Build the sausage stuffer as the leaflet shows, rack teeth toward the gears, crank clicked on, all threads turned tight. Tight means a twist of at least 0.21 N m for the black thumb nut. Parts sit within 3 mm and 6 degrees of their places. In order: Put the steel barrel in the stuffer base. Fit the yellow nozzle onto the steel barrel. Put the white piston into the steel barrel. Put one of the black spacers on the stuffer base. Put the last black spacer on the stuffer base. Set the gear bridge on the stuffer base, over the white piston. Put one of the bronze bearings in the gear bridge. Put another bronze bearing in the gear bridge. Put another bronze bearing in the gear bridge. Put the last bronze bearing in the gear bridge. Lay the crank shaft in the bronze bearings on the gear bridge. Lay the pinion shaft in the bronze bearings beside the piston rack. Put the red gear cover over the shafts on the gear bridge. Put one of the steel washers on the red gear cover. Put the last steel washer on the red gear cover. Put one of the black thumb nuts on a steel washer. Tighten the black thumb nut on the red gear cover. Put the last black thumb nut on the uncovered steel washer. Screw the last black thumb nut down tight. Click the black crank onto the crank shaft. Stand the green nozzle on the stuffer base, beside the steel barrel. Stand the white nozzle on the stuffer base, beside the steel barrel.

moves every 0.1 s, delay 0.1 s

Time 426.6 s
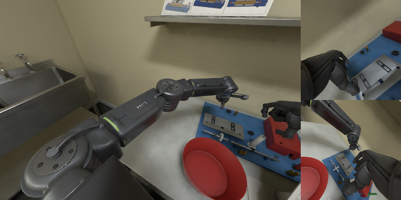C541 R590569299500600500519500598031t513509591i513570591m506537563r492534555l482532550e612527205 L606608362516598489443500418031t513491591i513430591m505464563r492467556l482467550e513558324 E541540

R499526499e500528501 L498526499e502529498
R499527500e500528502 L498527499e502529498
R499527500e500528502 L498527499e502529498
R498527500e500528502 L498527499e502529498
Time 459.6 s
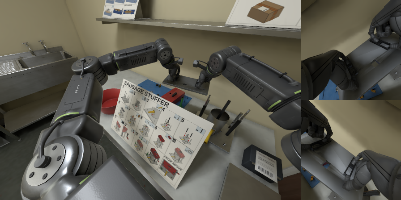C541 R560575366483598507541500591021t514516592i513562592m506538552r492536547l482535543e574544267 L534575380515598489444500417020t514482591i514436592m505462553r492464547l482465543e443545341 E541540

hold
hold
hold
hold
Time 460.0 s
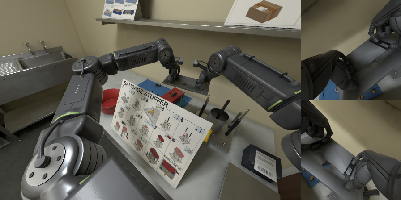C541 R560575366482598508541500591021t514516592i513562592m506538552r492536547l482535543e573544267 L534575380515598489444500417020t514482591i514436592m505462553r492464547l482465543e443545341 E541540

hold
hold
R510497494500501500500 L511496496500501500500
R522496492500502500500 L523495495500502500500
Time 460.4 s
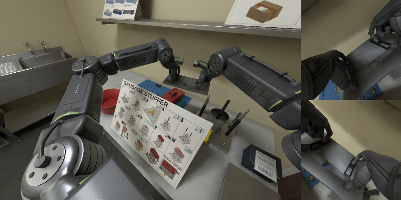C541 R560575366482598508541500591021t514516592i513562592m506538552r492536547l482535543e573544267 L534575380515598489444500417020t514482591i514436592m505462553r492464547l482465543e443545341 E541540

R537494489500503500500 L538494493500503500500
R548493486500504500500 L550494491500504500500
R554493485500505500500 L556494489500505500500
R556495484500506500500 L558495489500505500500
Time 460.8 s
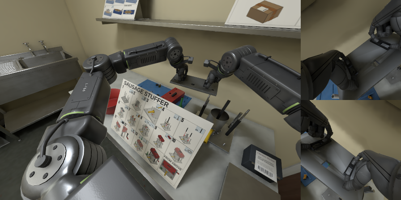C541 R572574364482598508543501590021t515516592i513562592m506538552r492536547l482535543e578544265 L546574379515598488441499419020t514482591i514436592m505462553r492464547l482465543e452544342 E541540

R555498484500506500500 L558498489500505500500e558496498
R555502484500506500500 L558502489500505500500e557498494
R554507484500505500500 L557507489500505500500e559502492
R554512485500505500500 L557512489500505500500e560507489
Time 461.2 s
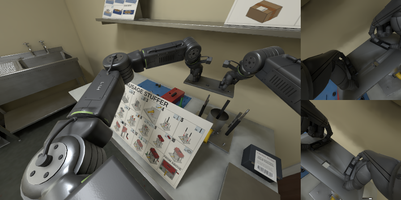C541 R589574360483598508549501587021t514516592i513562592m506538552r492536547l482535543e585545261 L564574376513598487437498423020t514482591i514436592m505462553r492464547l482465543e469542342 E541540

R552517485499505500500 L555518490500505500500e559511486
R551521485499506499500t502527485i506472484 L554522490501505499500e559513483
R550523485500506499500 L553524490501505499500e559514477
R548524486500505499500 L551524490501505499500
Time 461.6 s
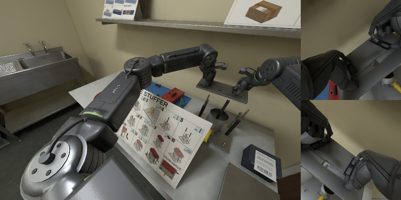C541 R606581356483598508553502585021t515517592i513562592m506538552r492536547l482535543e589548258 L582581374512598485432497427020t514482591i514436592m505462553r492464547l482465543e487545339 E541540

R543521487500505499500 L545521490
R534517488 L537518491501503500500
R521511491 L523511493
hold
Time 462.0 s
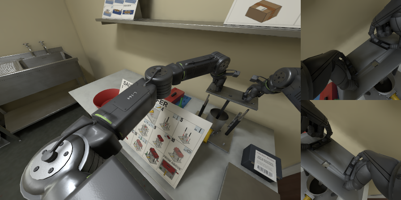C541 R620588353484598509557502582021t514517592i514563592m506538552r492536547l482535543e589552258 L597588371512598485429497430020t514482591i514436592m505462553r492464547l482465543e504549330 E541540

hold
L498499498500500499500
hold
hold
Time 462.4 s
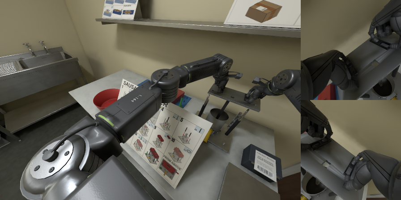C541 R622589352484598509558502582021t514517592i514563592m506538552r492536547l482535543e589552258 L599589371512598485429498430020t514482591i514436592m505462553r492464547l482465543e510550326 E541540

hold
hold
hold
hold
B503500500
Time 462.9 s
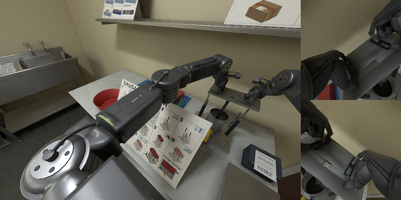C541 R622589352484598509558502582021t514517592i513563592m506538552r492536547l482535543e588552258 L599589371512598485429498430020t514482591i514436592m505462553r492464547l482465543e510551326 E541540

B506500500
B506500500
L498499498
hold
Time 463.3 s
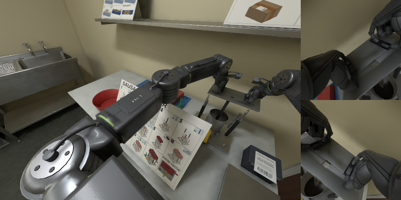C541 R622589352484598509558502582021t514517592i513563592m506538552r492536547l482535543e588552258 L599589371512598484429498430020t514482591i514436592m505462553r492464547l482465543e510551325 E541540

hold
hold
hold
hold
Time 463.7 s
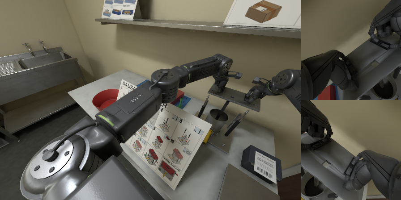C541 R622588353484598509558502582021t514517592i513563592m506538552r492536547l482535543e589552259 L599589371512598485429498430020t514482591i514436592m505462553r492464547l482465543e510551326 E541540

R495499495 L495499496
R491499492 L491498493
R491498491 L490497492
hold
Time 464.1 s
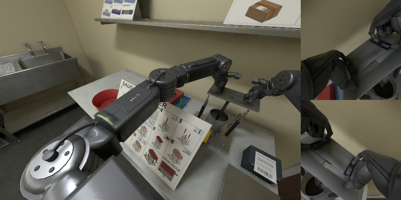C541 R621589352484598509558502582021t514517592i513563592m506538552r492536547l482535543e590553257 L598589371512598485429498430020t513482591i514436592m505462553r492464547l482465543e507551327 E541540

hold
hold
hold
hold
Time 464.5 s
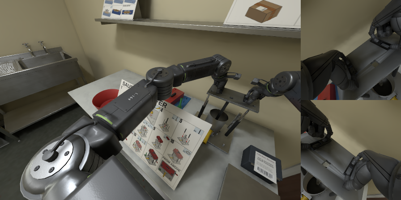C541 R620589351484598509558502582021t515517592i514563592m506538552r492536547l482535543e593553255 L597589370512598485429498430020t514482591i514436592m505462553r492464547l482465543e505550329 E541540

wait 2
R497497495 L496497497
R497497495 L495497497
hold
R498497496500500500500t501527485 L496498497
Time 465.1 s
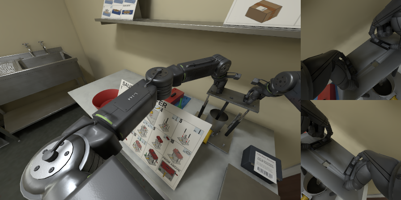C541 R620589351484598509558502582021t515517592i514563592m506538552r492536547l482535543e593553254 L597589370512598485429498430020t514482591i514436592m505462553r492464547l482465543e505550330 E541540

hold
hold
R498498497
hold
